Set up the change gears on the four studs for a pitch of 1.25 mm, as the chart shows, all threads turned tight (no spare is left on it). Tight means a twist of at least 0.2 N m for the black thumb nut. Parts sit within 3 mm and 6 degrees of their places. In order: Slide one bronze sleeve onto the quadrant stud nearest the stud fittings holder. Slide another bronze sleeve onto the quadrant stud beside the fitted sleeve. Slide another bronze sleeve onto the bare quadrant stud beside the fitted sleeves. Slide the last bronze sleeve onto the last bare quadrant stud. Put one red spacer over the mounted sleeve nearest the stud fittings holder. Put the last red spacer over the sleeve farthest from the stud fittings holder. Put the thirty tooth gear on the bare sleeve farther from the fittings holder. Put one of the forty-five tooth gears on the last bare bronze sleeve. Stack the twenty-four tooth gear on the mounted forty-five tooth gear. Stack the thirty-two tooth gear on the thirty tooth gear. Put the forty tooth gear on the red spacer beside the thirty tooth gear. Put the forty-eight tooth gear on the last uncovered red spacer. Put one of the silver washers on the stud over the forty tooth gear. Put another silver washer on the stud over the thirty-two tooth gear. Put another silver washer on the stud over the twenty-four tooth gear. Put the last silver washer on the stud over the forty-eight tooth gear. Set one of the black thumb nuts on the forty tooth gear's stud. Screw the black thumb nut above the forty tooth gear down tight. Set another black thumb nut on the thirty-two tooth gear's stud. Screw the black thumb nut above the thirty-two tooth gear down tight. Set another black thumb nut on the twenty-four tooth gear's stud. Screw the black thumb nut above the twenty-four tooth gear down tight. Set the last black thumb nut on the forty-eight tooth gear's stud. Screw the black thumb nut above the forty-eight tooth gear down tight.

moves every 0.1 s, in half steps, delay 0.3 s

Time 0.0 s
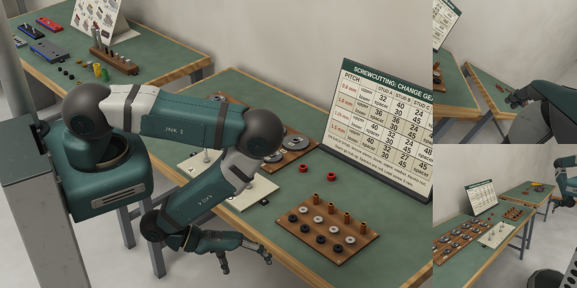C534 R493752497547588496587453484096t515488623i521606624m504606625e506656491

hold
B500500503
B500500511
B500500523
B500500536
R499500502 B500500546
B500500554
B500500561
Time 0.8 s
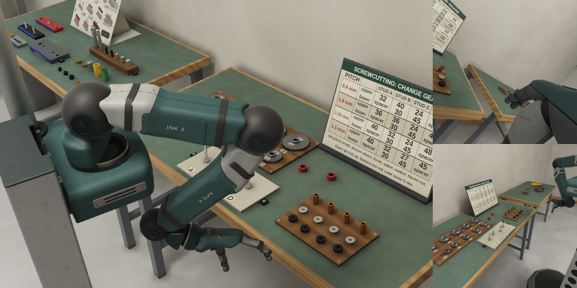C534 R493752501547588499588453489096t515488623i521606624m504606625e506656494

B500500568
B500500574
B500500576
B500500577
B500500576
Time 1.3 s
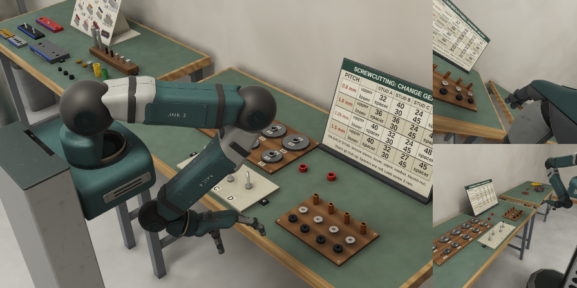C534 R490752520546588509588453509096t515488623i521606624m504606625e504656515

B500500575
B500500571
B500500565
B500500558
B500500549
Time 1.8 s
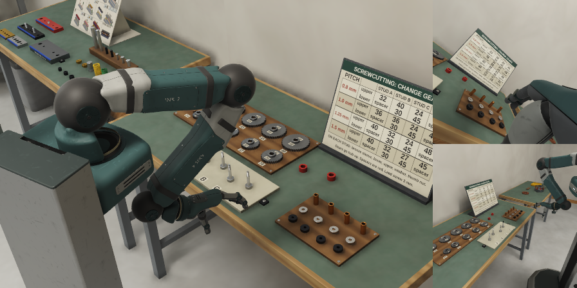C534 R480752542541588522582453534096t515488623i521606624m504606625e494656542

B500500539
B500500528
B500500517
B501500507
B507500500
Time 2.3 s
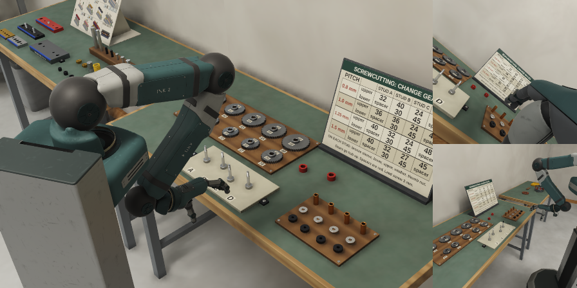C534 R469752555536588529574453549096t515488623i521606624m504606625e483656558

R502500501 B518500499
B530500499
B541500499
B550500498
B557500498
